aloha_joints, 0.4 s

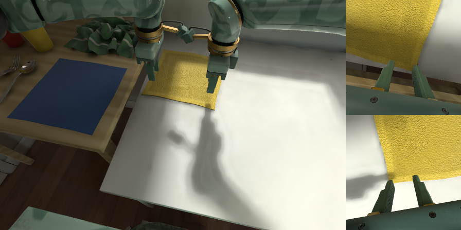R joints 119 9 -113 77 -98 87 -52, 583 -29 71, -1 -1 -100, 100 0 -1, 36. L joints 111 30 -100 85 124 -99 -4, 595 153 73, -1 0 -100, -100 0 1, 34. Torso joints 171. Base. Head 12 57. Camera 215 14 447, 53 11 -84, 20 -98 0
[1.929, 0.517, -1.742, 1.491, 2.172, -1.733, -0.074, 0.31, 2.072, 0.150, -1.975, 1.336, -1.714, 1.515, -0.915, 0.32, 0.171, 0.000, 0.000, 0.000, 0.202, 1.001]

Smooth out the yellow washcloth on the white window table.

[1.838, 0.521, -1.743, 1.472, 2.070, -1.663, -0.116, 0.31, 1.992, 0.136, -1.998, 1.312, -1.748, 1.446, -0.881, 0.32, 0.171, 0.000, 0.000, 0.000, 0.202, 1.001]
